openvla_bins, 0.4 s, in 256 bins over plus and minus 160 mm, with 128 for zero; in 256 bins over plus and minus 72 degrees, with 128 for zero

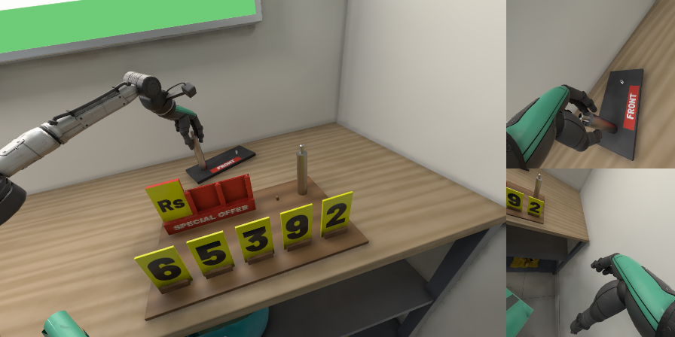R 322 102 -90, 15 83 53, 33 -55 77, 96, tips 15 -12 123, 21 106 124, 4 106 125, -13 107 122, -28 104 102. L -188 -85 631, 16 84 52, -19 54 -82, 31, tips 15 -23 124, 24 -70 125, 6 -69 125, -10 -41 60, -21 -40 55. Base. Head 30 18. Camera 358, -14 -83 -53

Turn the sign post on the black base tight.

128 128 128 128 128 128 255 128 128 128 128 128 128 128 128 128 128 128 128 128 128 128 128 128 128 117 66 87 84 128 128 128 127 128 128 128 128 128 128 127 128 128 129 130 128 128 128 128 128
